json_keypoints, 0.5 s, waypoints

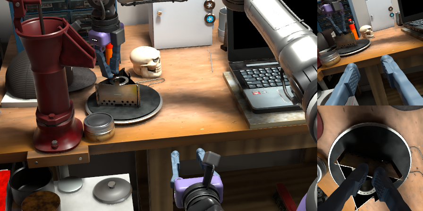R 437 -639 103, -1 -3 -100, -67 -74 3, 8. L 298 -290 63, 0 -100 0, -100 0 0, 35. Camera 450 561 701, -10 -86 -51, -99 13 -3
{"right": {"points": [438.3, -636.2, 222.8, 446.2, -629.0, 102.4, 427.4, -649.9, 103.2]}, "left": {"points": [297.9, -169.6, 63.6, 270.7, -289.6, 63.5, 325.7, -289.5, 63.4]}}

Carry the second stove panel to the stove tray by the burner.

{"right": {"points": [438.2, -635.8, 225.8, 450.9, -623.2, 105.2, 422.1, -655.2, 106.5]}, "left": {"points": [297.9, -169.7, 63.6, 270.7, -289.8, 63.5, 325.7, -289.7, 63.3]}}
